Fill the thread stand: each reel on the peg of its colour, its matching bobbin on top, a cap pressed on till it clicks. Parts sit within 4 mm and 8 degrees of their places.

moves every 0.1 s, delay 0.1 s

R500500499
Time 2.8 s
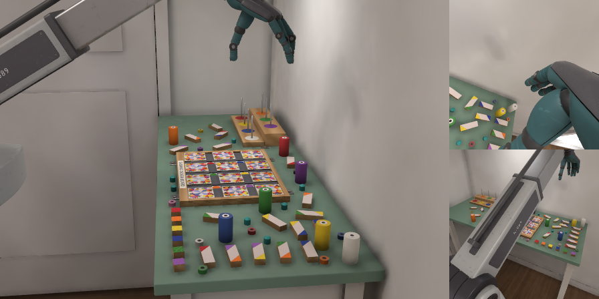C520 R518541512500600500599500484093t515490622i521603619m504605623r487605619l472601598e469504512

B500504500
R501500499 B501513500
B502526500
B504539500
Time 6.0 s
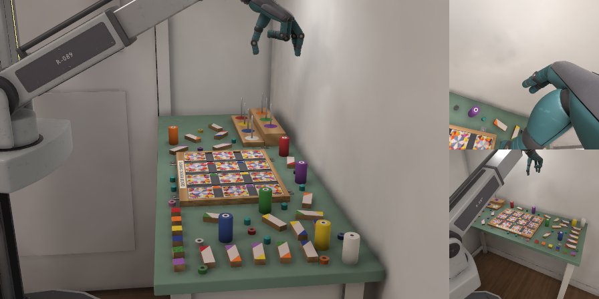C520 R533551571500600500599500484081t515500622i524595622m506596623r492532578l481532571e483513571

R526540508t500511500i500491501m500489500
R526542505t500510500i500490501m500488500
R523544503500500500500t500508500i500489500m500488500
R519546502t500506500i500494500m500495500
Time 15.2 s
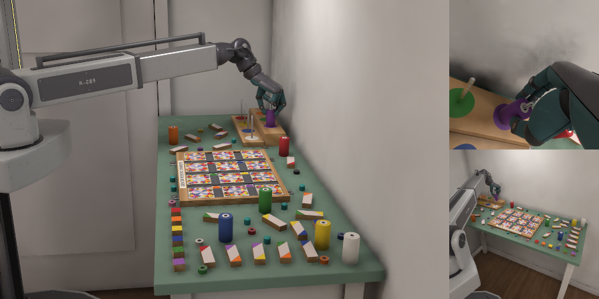C520 R538613668500600500599500483024t516528622i524567623m506567622r492529564l483531556e489565654

Ri500501500m500501500r499500500l501500500
Rt500499500i500501500m500501500r500501500
Ri500501500m500501500
Rt500495500i500505500m500505500l500500501
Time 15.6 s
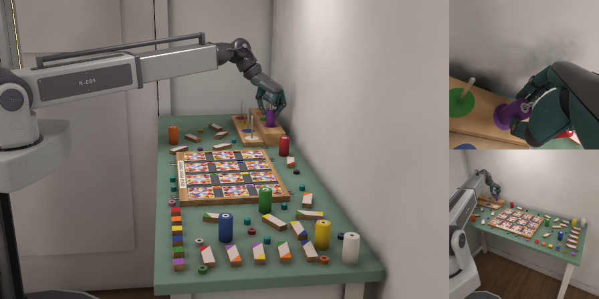C520 R538613668500600500599500483028t515526622i524569623m506569622r492529565l483531556e489565654

Rt500493500i500507500m500507500r500500504l499500505
Rt500494500m500506500r499499506l500499507
Ri500502500r499502509l500501509
Rr499502507l500501505
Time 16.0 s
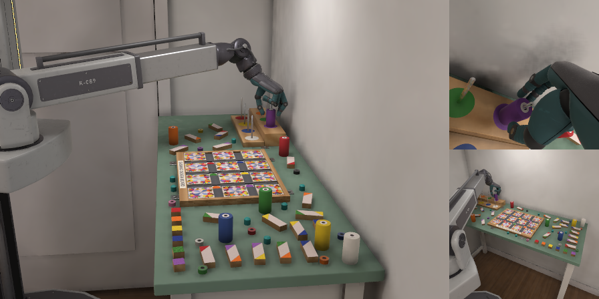C520 R538613668500600500599500483040t515520622i524575623m506575622r492528570l483530561e489565654

Ri499500500r500501504l500501504
Rr500501503
Rr500501503l500501505
hold
hold
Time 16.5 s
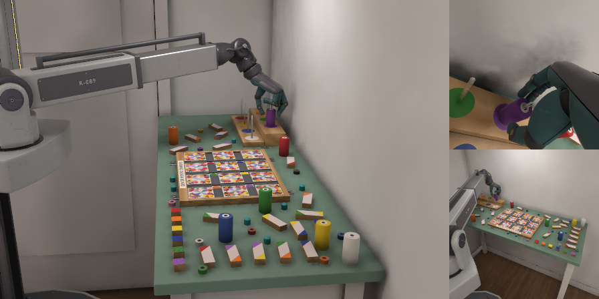C520 R538613668500600500599500483041t515520622i523575623m506575622r492531578l482531569e489565654

R501489499l500501502
R501478498
R499472488
R498473475
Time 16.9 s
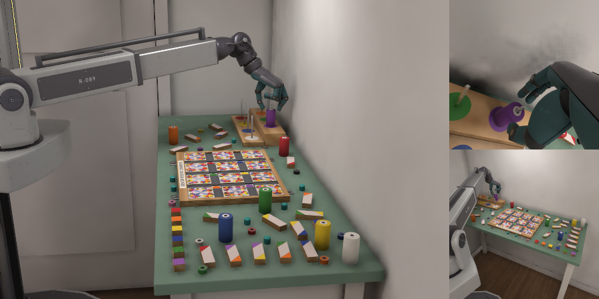C520 R538606666500600500599500483041t515520622i523575623m506575622r492531578l482532570e489559653

R496483461
R495495452
R495500447500499500500
R495503447
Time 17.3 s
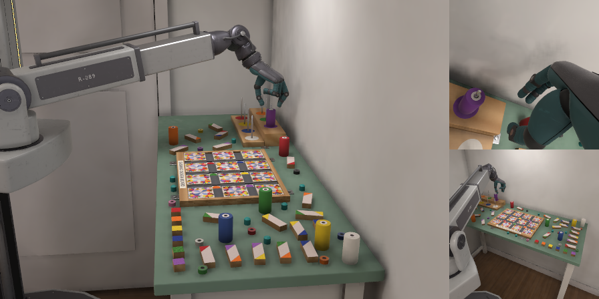C520 R536601646500600500599500484041t515520622i523575623m506575622r492531578l482532570e486555635

R495504447
R495504448
R495504447
R495504448500499501500
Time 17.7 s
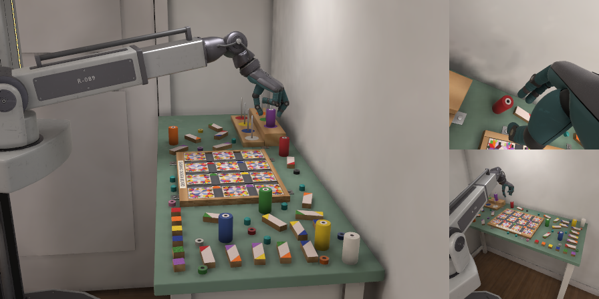C520 R534603626500600500599500484041t515520622i523575623m506575622r492531578l482532570e483557619

R494504448
R495504448
R495504447
R495504447500499500500
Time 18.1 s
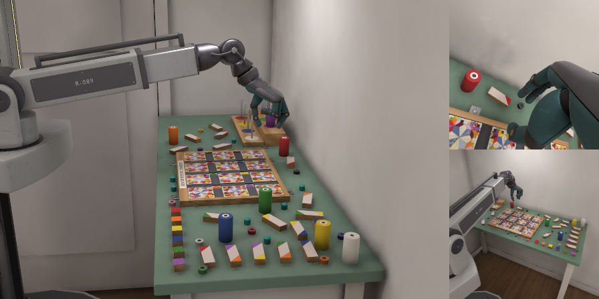C520 R531605603500600500599500486041t515520622i523575623m506575622r492531578l482532570e480558599

R495504448
R494504447
R494504447
R495505447
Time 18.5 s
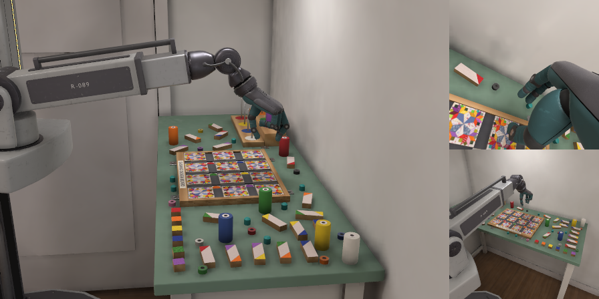C520 R528607577500600501599500487041t515520622i523575623m506575622r492531578l482532570e476560575

R495505447
R495504448499499500500
R495504448
R494505447
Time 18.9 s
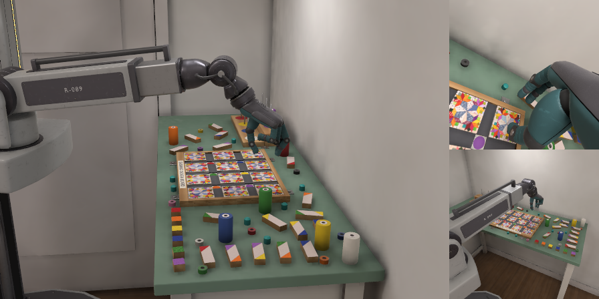C520 R526609553500600500599500488041t515520622i523575623m506575622r492531578l482532570e473562556

R495507449500500500500
R495508451
R496510461
R497511473
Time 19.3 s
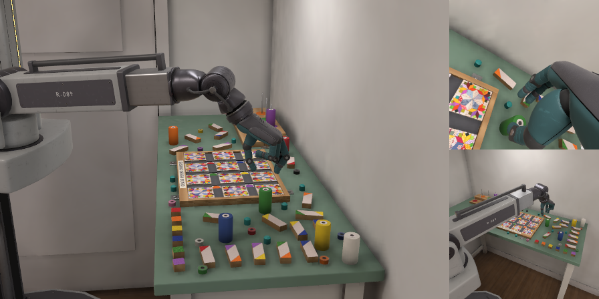C520 R524612533500600500599500488041t515520622i523575623m506575622r492531578l482532570e472565539

R499508486
hold
hold
R501500500500499500500
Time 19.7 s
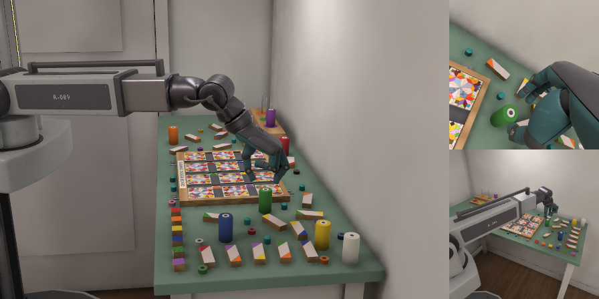C520 R523614530500600500599500488041t515520622i523575623m506575622r492531578l482532570e471567536

hold
hold
R500500500
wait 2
R500500500
hold
R501500500
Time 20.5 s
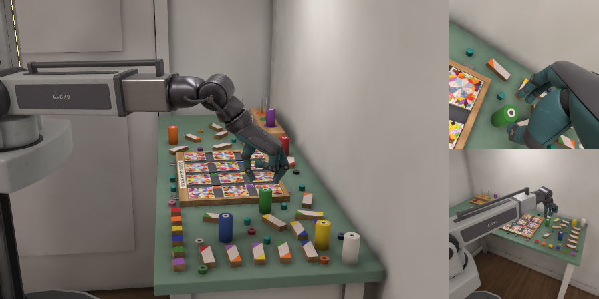C520 R523614530500600500599500489041t515520622i523575623m506575622r492531578l482532570e471567536

hold
hold
R501508500
R501516500
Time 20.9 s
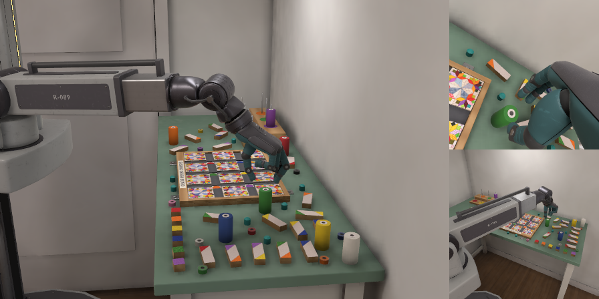C520 R523615530500600500599500489041t515520622i523575623m506575622r492531578l482532570e471567536

R501519499
R501517499
R501514499
R500511500
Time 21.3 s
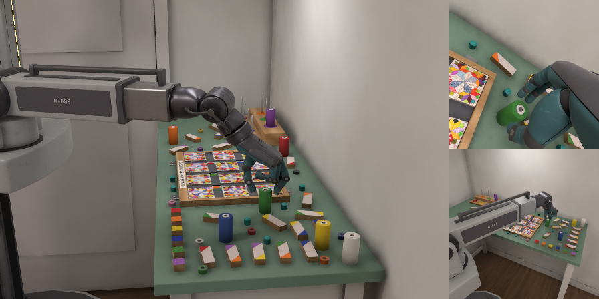C520 R524623530500600500599500489041t515520622i523575623m506575622r492531578l482532570e472574536

hold
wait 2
Rt500503500i500497500m500498500
Rt500507500i500494500m500494500
Rt500510500i500491500m500491500
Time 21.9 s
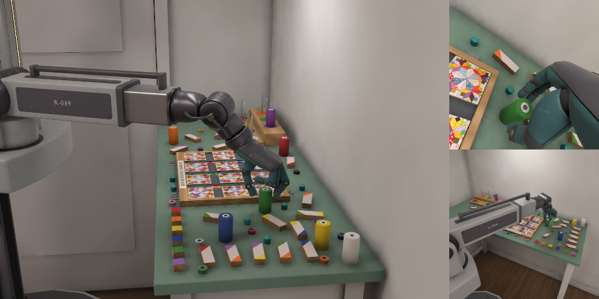C520 R524624530500600500599500489040t515520622i523575623m506575622r492531578l482532570e472575536

Rt500503500i500499500m500499500
Rt500508498i500496499m500497499r500499497l501500498
Rt501514496i499493499m500494498r500499496l501499496
Rt501517494i499490498m500491497l502499496
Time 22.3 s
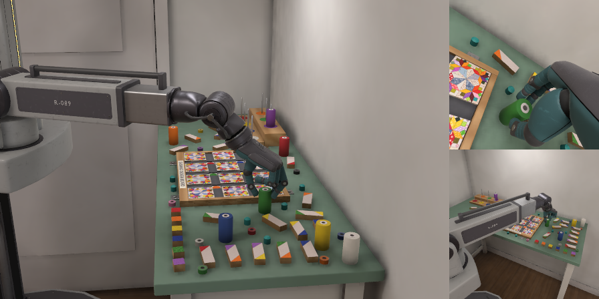C520 R524624530500600500599500489027t515528621i523569623m506570622r492531577l482532569e472575536

Rm500492498r500499496l502499496
Rt501516495i499491498m500492498r500499496l501499496
Rr500499496l501499496
Rr500499496l501499496
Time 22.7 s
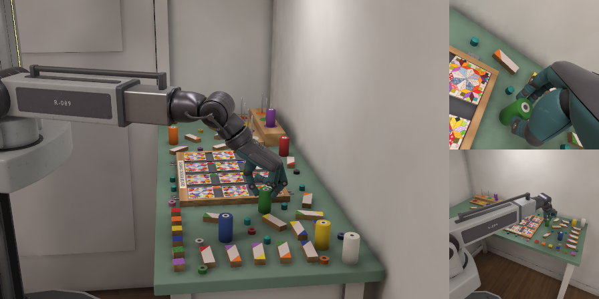C520 R524624530500600500599500489024t515529621i523568623m506568622r492530574l484531564e472575536

Rr500499496l501500496
hold
R501496500t502515495r500499496
R501488501r500499496l500500498
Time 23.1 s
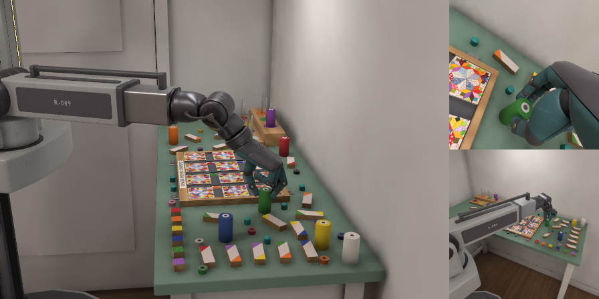C520 R524624530500600500599500489024t515529621i523568623m506568622r492529569l484530559e472575536

R501482510
R502480525
R504482538r500500497l500501499
R504484545
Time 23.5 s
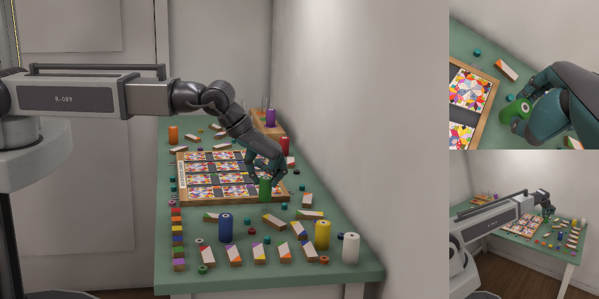C520 R524616538500600500599500489024t516529621i523568623m506568622r492528566l484530557e472568545

R504486549
R505487550500500500500
R505489550
R505489550t501515495r500501498
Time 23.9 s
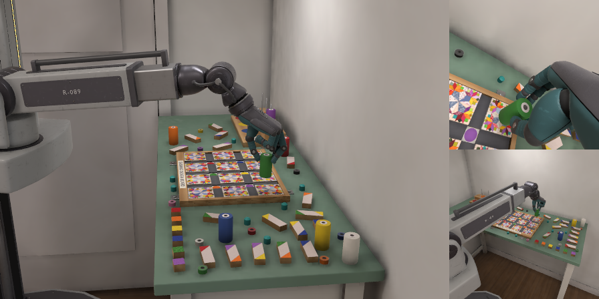C520 R526610560500600499599500488024t516529621i523568623m506568622r492528565l483531556e473563563

R505489549
R504489549
R504489549
R505489549
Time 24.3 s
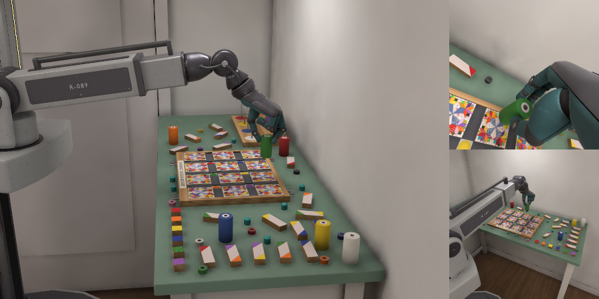C520 R528605582500600499599500488024t516529621i523568623m506568622r492529564l483531556e475559582

R505489550
R505489550
R504489549
R504489550
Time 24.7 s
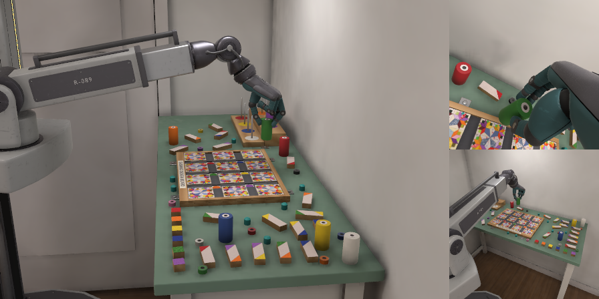C520 R529601605500600499599500488024t516529621i523568623m506568622r492529564l483531556e478554600

R505488550
R505489549
R505489549
R504489549
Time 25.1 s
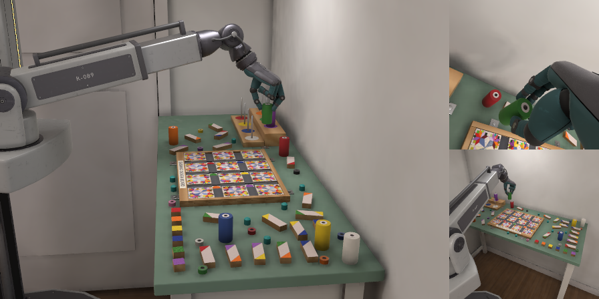C520 R531596625500600499599500488024t516529621i523568623m506568622r492529564l483531556e480551615

R504489549
R505488549
R505488549
R504489548
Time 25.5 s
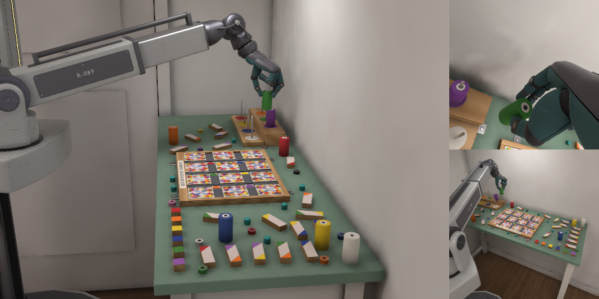C520 R533591647500600499599500488024t516529621i523568623m506568622r492529564l483531556e483546635

R505489548
R505490550
R504494550
R504500549
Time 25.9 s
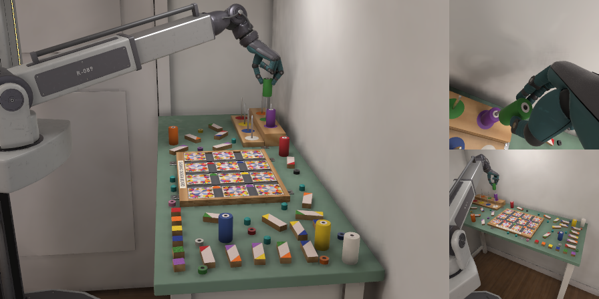C520 R534586670500600500599500488024t516529621i523568623m506568622r492529564l483531556e487542655

R504508539
R503515525
R501514512
R501508502
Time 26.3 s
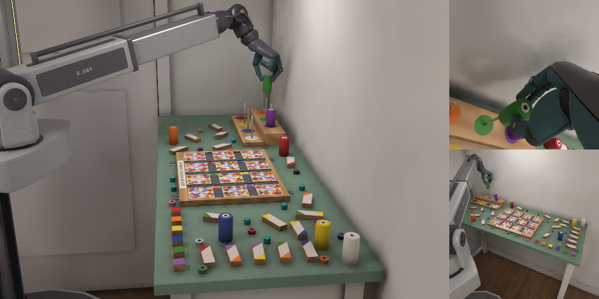C520 R536590688500600500599500488024t516529621i523568623m506568622r492529564l483531556e489546672

hold
hold
hold
hold
hold
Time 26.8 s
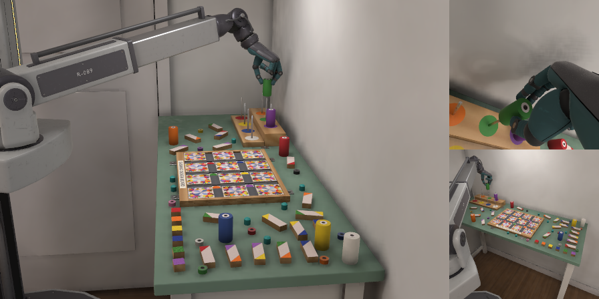C520 R536592688500600500599500489024t516529621i523568623m506568622r492529564l483531556e489546672

R501498498
hold
hold
hold
R500504498
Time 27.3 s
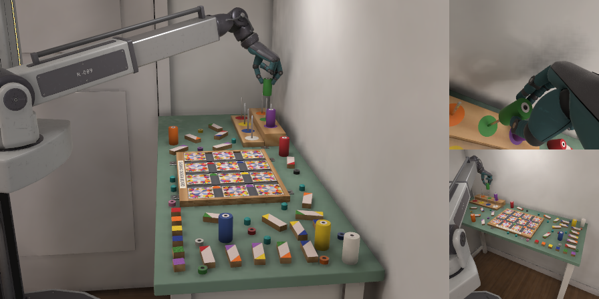C520 R536591688500600500599500489024t516529621i523568623m506568622r492529564l483531556e489546671

R500508498
R500509499
R500509499t500514496m499492497
R500513499
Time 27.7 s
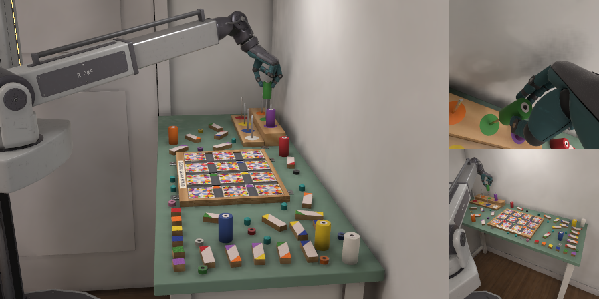C520 R536595688500600500599500489024t516529621i523568623m506568622r492529564l483531556e489549671

R500518499
R500523499
R501524499
R500525499
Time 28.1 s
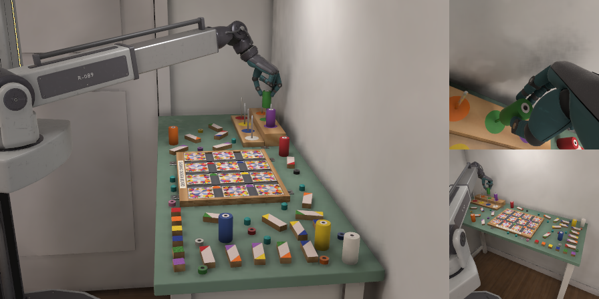C520 R536605688500600500599500489024t515529621i523568623m505568622r492529564l483531556e489558671

R500522499
R500518499
R501511499
R501505499
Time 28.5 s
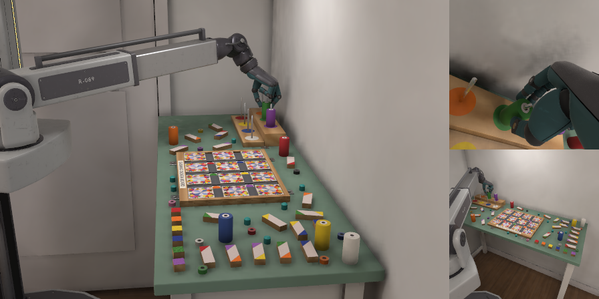C520 R536613688500600500599500489024t515529621i523568623m505568622r492529564l483531556e488565671

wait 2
Rt500508498i500496500m500496499
Rt500501500i500501500m500501500r500500501
Rt500499500r500501500
Rm500501500r500500499
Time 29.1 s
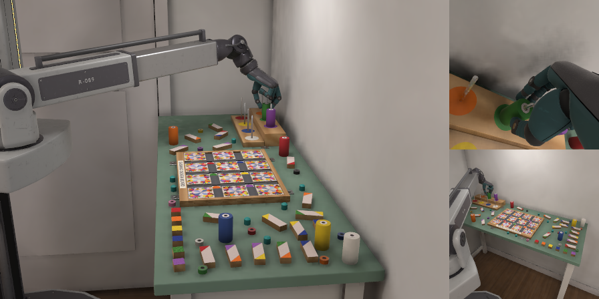C520 R536613688500600500599500489025t515528622i524568623m505568622r492529564l483531556e488565671

Rt500499500i500501500r500500499
Rt500499500m500501500
Rt500495500i500505500m500505500r500500501
Rt500492500i500506500m500507500r500500505l499500502
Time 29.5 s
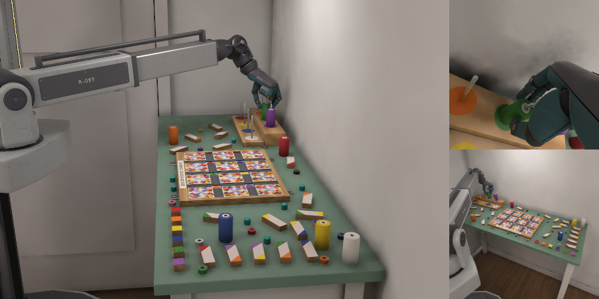C520 R536613688500600500599500489029t515526622i524570623m505570622r492529564l483531556e488565671

Rt500494500m501505500r499501510l499500507
Rl499500511
Rr499502508l500501509
Rl500501507
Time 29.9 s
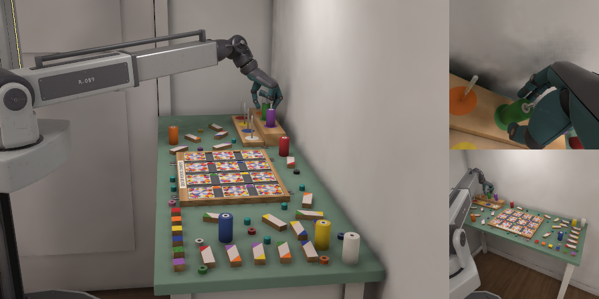C520 R536613688500600500599500489041t515520622i524575623m506576622r492529574l482531564e488565671

hold
Rr500501502l500501503
hold
Rl500501502
hold
R500494499t500499500l500500501
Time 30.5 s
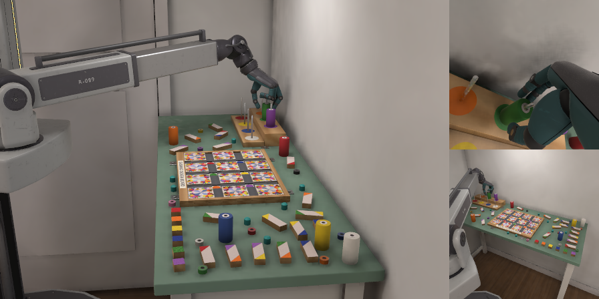C520 R536613688500600500599500489041t515520622i524575623m506576622r491532579l482533570e488565671

R500484499
R500473494
R498466486
R495471473500499500500
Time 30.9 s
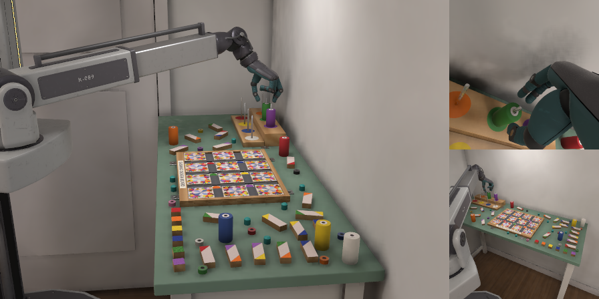C520 R535605686500600500599500489042t515519622i524575623m506576622r491532579l482532570e488559670

R493483459500497500500
R492493449500497500500
R491499447500497500500
R491502447500497500500
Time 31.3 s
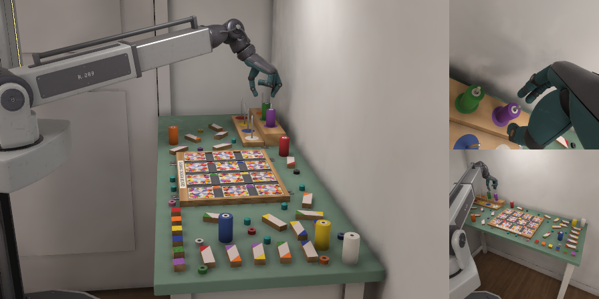C520 R532598668500600500600500492042t515519622i524575623m506576622r491532579l482532570e484552655

R491503448500498501500
R491504449500498501500
R491504448499497500500
R491503448499497500500
